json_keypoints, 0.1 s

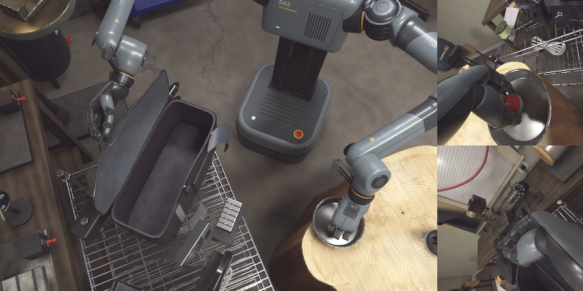R 736 -339 374, 82 56 -7, 47 -74 -49, 9, tips 18 42 122, 25 59 123, 6 77 124, -14 63 120. L 648 313 125, -7 14 -99, -99 12 8, 34, tips 17 -20 124, 26 -71 125, 6 -70 125, -14 -65 121. Camera 970 107 1219, -34 -18 -92, -40 92 -3
{"right": {"points": [637.3, -406.5, 381.8, 729.5, -328.3, 380.6, 742.9, -349.6, 366.6], "thumb": [18.0, 42.4, 122.2], "index": [24.6, 58.8, 123.1], "middle": [5.6, 76.8, 124.0], "ring": [-14.0, 62.5, 120.5]}, "left": {"points": [655.5, 296.2, 243.1, 621.0, 316.1, 126.7, 674.1, 309.8, 122.3], "thumb": [17.1, -20.4, 123.8], "index": [25.7, -71.0, 124.8], "middle": [5.6, -70.2, 124.7], "ring": [-14.2, -64.7, 121.0]}}

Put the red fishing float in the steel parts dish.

{"right": {"points": [637.5, -406.0, 377.9, 731.4, -330.7, 373.9, 740.6, -345.4, 364.1], "thumb": [20.4, 57.8, 115.2], "index": [23.6, 51.1, 120.3], "middle": [5.6, 69.7, 122.8], "ring": [-14.1, 62.5, 120.5]}, "left": {"points": [655.5, 296.2, 234.9, 628.6, 315.2, 117.9, 666.8, 310.7, 114.8], "thumb": [17.7, -30.0, 122.3], "index": [24.7, -64.0, 123.5], "middle": [5.6, -67.4, 124.1], "ring": [-14.6, -64.6, 121.1]}}
